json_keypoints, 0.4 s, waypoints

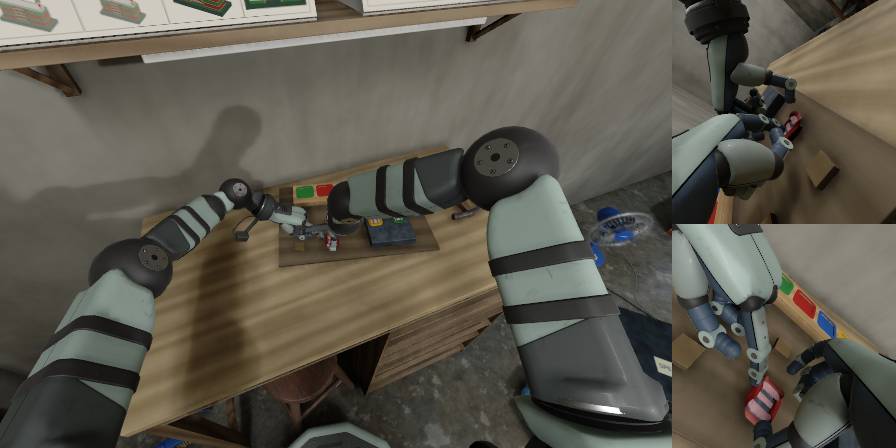R 580 -63 38, -1 10 -100, 98 -17 -3, 35, tips 12 6 94, 12 72 95, 5 36 62, -8 33 55. L 598 12 28, -2 -25 -97, 10 96 -25, 0, tips 27 -65 79, 24 -93 102, 5 -34 54, -8 -32 49. Base. Head -8 48. Camera 134 -11 591, 66 -9 -75, -14 -99 0
{"right": {"points": [581.4, -74.8, 157.4, 553.0, -58.2, 38.7, 607.5, -67.8, 37.2], "thumb": [12.3, 6.4, 93.8], "index": [12.4, 72.4, 94.6], "middle": [5.5, 36.3, 62.1], "ring": [-8.0, 33.4, 55.1]}, "left": {"points": [600.8, 42.1, 143.7, 599.4, 21.9, 25.0, 597.5, 2.6, 30.0], "thumb": [27.3, -65.4, 79.4], "index": [24.1, -92.6, 102.0], "middle": [4.7, -33.7, 54.0], "ring": [-8.0, -31.7, 49.0]}, "base": [0.0, 0.0, 0.000], "head": [-0.139, 0.837]}

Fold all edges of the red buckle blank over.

{"right": {"points": [581.4, -74.5, 154.5, 552.8, -58.0, 35.8, 607.7, -67.6, 34.3], "thumb": [12.5, 5.7, 93.4], "index": [12.2, 72.5, 94.7], "middle": [5.5, 36.4, 62.3], "ring": [-8.1, 33.2, 55.1]}, "left": {"points": [600.0, 40.9, 142.4, 598.6, 20.6, 23.7, 596.8, 1.3, 28.7], "thumb": [27.0, -65.1, 79.7], "index": [24.3, -91.7, 101.8], "middle": [5.0, -33.9, 54.7], "ring": [-8.1, -31.8, 48.9]}}
